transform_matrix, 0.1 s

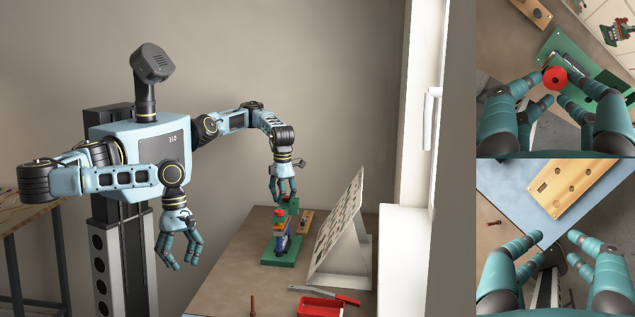R 443 -277 991, 16 -6 -98, -34 -94 1, 31, tips 19 -24 131, 19 24 131, -19 24 131, -19 -24 131. L 341 336 955, 0 0 -100, 88 -47 0, 33, tips 18 24 131, 19 -25 131, -19 -9 131, -19 9 131. Base. Camera 1299 -1157 1581, -59 77 -26, 80 60 -2
right matrix: 0.926 -0.343 0.160 0.443 -0.337 -0.939 -0.064 -0.277 0.173 0.006 -0.985 0.991; gripper: 0.031; thumb: 0.019 -0.024 0.131; index: 0.019 0.024 0.131; middle: -0.019 0.024 0.131; ring: -0.019 -0.024 0.131
left matrix: 0.469 0.883 -0.001 0.341 0.883 -0.469 -0.003 0.336 -0.004 0.001 -1.000 0.955; gripper: 0.033; thumb: 0.018 0.024 0.131; index: 0.019 -0.025 0.131; middle: -0.019 -0.009 0.131; ring: -0.019 0.009 0.131
base: 0.000 0.000 0.000

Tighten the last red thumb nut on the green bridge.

right matrix: 0.926 -0.343 0.160 0.443 -0.337 -0.939 -0.065 -0.277 0.173 0.006 -0.985 0.991; gripper: 0.032
left matrix: 0.580 0.814 -0.003 0.339 0.814 -0.580 -0.003 0.338 -0.004 0.000 -1.000 0.954; thumb: 0.018 0.025 0.131; middle: -0.019 -0.004 0.131; ring: -0.019 0.004 0.131
